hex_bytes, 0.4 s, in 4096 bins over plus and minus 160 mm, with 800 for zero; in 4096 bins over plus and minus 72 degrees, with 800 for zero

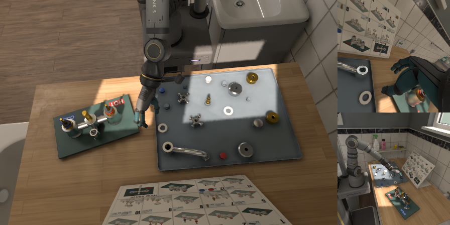R -81 638 273, 12 97 -22, -63 -10 -77, 48, tips 13 9 105, 20 70 106, 5 70 105. Base. Camera 1600, -3 91 41, 100 3 0

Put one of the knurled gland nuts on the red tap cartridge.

B984E29298487CA67768B800800800800800800800800800800800800
